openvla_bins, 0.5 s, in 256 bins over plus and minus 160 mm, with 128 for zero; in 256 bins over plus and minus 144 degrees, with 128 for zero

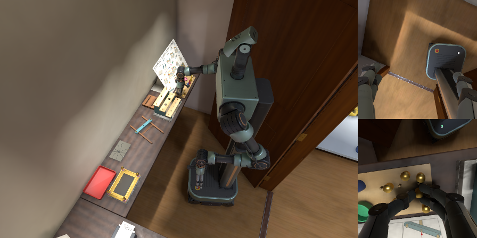R 14 -227 1995, -2 59 81, -46 71 -53, 5, tips 0 -11 144, 12 11 146, -12 11 145. L 130 373 1509, -2 66 75, 4 -75 66, 126, tips 0 75 145, 12 -74 147, -12 -74 147. Base. Camera 1513, 1 -59 -81

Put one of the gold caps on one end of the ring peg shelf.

133 125 95 128 128 128 0 128 126 129 128 129 129 128 129 129 128 128 128 128 128 128 255 128 128 128 128 128 128 128 128 128 128 128 128
